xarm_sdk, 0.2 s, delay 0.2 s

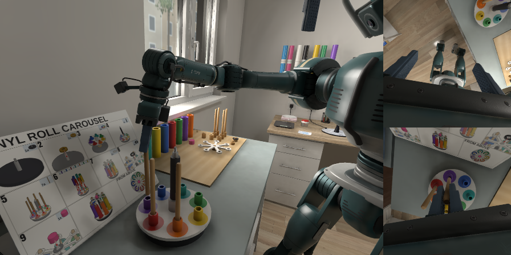R 654 -151 227, 19 -5 -98, -27 -96 0, 11. L 401 115 503, 0 0 -100, 0 -100 0, 110. Base. Camera 699 343 426, -31 -91 -29, -95 32 4
right.set_servo_cartesian([653.8, -151.3, 227.3, 179.8, -11.1, -15.6])
right.set_gripper_position(83)
left.set_servo_cartesian([400.7, 114.8, 502.6, 180.0, 0.0, 0.1])
left.set_gripper_position(850)
base.move(0.0, 0.0, 0.0)

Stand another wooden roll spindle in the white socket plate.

right.set_servo_cartesian([654.1, -152.1, 221.5, 180.0, -11.3, -15.5])
right.set_gripper_position(0)
left.set_servo_cartesian([400.6, 114.5, 502.7, 180.0, 0.0, 0.1])
base.move(-0.1, 0.1, 0.0)
